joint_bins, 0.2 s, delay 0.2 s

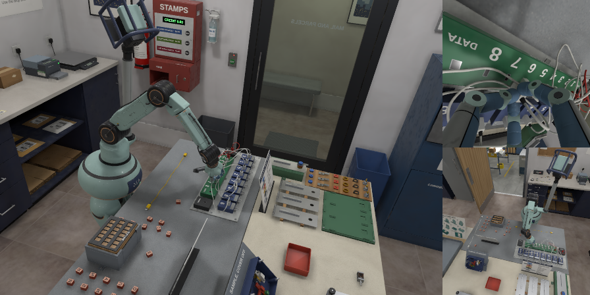R joints 3 36 99 39 48 -122, 518 87 959, 2 47 -88, 0 88 47, 4, tips 0 -4 142, 13 3 144, -12 3 145. Torso joints 315. Base. Camera 879 -1278 2023, -21 82 -53, 95 29 8

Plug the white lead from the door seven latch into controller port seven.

129 124 137 131 123 123 24 128 128 128 128 128 128 128 128 128 128 128 128 128
